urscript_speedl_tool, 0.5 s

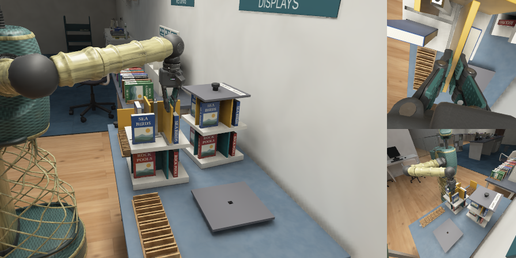R -80 376 1108, -4 100 3, 95 3 30, 8. Base. Camera 725, 1 39 92, 100 -4 0

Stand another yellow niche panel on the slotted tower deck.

speedl(in_tool([0.011, -0.007, 0.018, 0.10, 0.01, -0.02]), a=5)
rq_move(255)
set_base([0.000, 0.000, 0.000])
